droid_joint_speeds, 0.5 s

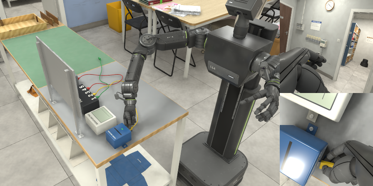R joints 87 36 -114 74 113 -33 132, 644 -119 45, 37 87 -33, 6 -38 -92, 2, tips 14 47 99, 19 61 107, 3 61 106, -8 32 50, -18 32 45. L joints -11 86 37 138 39 -67 120, 487 338 398, 81 -35 -46, -52 -79 -32, 81, tips 13 10 103, 18 -89 104, 3 -89 105, -11 -90 102, -24 -88 86. Torso joints 677. Base. Camera 1151 599 912, -50 -63 -60, -79 62 1

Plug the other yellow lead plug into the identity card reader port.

[0.00, 0.00, 0.00, 0.00, 0.00, 0.00, 0.00, 1.00, 0.007, -0.009, 0.009, 0.000, 0.000, 0.000, 0.001, 0.002, 0.000, 0.000, 0.000, 0.000, 0.000, 0.000, 0.000, 0.00, 0.00, 0.00, 0.00, 0.00, 0.00, 0.00, 0.00, 0.000, 0.000, 0.000, 0.000, 0.000, 0.000, 0.000, 0.000, 0.000, 0.000, 0.000, 0.000, 0.000, 0.000, 0.000, 0.000, 0.000, 0.000, 0.000]
